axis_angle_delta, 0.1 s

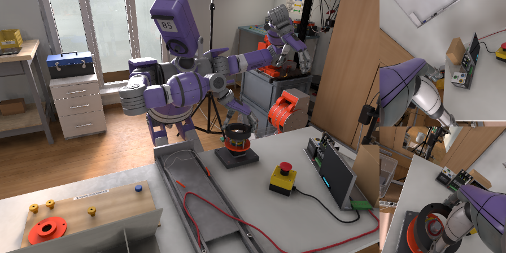R 448 84 149, 0 1 -100, 45 89 1, 96, tips 14 -14 122, 21 102 125, 4 101 126, -13 97 122. L 380 372 335, 0 0 -100, -94 -34 0, 96, tips 15 12 123, 21 -106 124, 4 -106 125, -13 -107 122. Base. Camera 1212 -469 688, -79 35 -50, 41 91 -1

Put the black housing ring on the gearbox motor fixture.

right position: 0.1 0.1 -0.2; rotation: 0.28 0.96 0.00 2.1; gripper: 8.5; thumb: 0.0 2.3 0.5; index: -0.1 -0.9 0.2; middle: 0.1 -0.8 0.0; ring: 0.0 -0.1 0.0
base: 0.0 0.0 0.0
